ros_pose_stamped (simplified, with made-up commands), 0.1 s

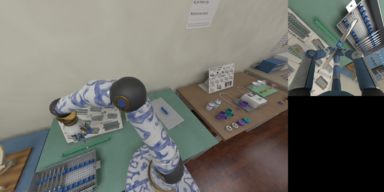R 367 382 212, 0 12 -99, -34 94 11, 6, tips 0 -17 146, 6 6 143, -6 6 143. Base. Camera 17 123 768, 67 -25 -70, -34 -94 0
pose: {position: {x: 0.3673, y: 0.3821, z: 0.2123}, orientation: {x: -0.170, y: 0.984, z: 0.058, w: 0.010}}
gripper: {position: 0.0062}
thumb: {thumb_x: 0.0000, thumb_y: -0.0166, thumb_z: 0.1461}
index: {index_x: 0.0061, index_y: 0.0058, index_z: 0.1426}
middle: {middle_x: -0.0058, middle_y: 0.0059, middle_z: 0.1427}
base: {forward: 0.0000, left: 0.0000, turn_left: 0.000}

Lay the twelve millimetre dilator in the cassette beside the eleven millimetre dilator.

pose: {position: {x: 0.3290, y: 0.4262, z: 0.1860}, orientation: {x: -0.122, y: 0.990, z: 0.065, w: 0.007}}
gripper: {position: 0.0000}
thumb: {thumb_x: 0.0000, thumb_y: -0.0033, thumb_z: 0.1396}
index: {index_x: -0.0022, index_y: -0.0018, index_z: 0.1360}
middle: {middle_x: 0.0029, middle_y: -0.0019, middle_z: 0.1357}
